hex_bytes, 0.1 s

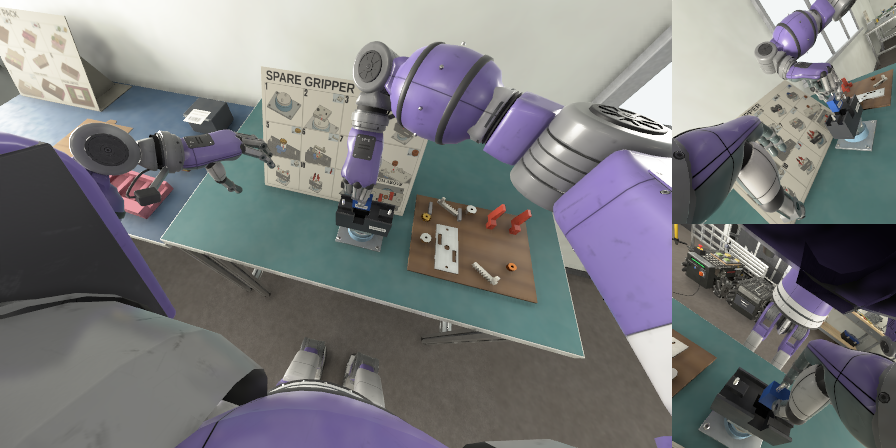R 58 397 287, 0 100 0, -27 0 -96, 6, tips 15 32 124, 15 61 125, 7 45 63, -10 43 56. L -179 375 327, 29 94 19, -77 35 -53, 74, tips 15 -2 125, 21 -91 126, 4 -92 125, -13 -92 122. Base. Head 15 61. Camera 1402, 0 87 48, 100 0 0

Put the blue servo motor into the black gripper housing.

7FD7FF81C7F87E6819FFF8008008008008008008008008008008008008008008008008008003AB800800800800800800800800800800800800800800800800800
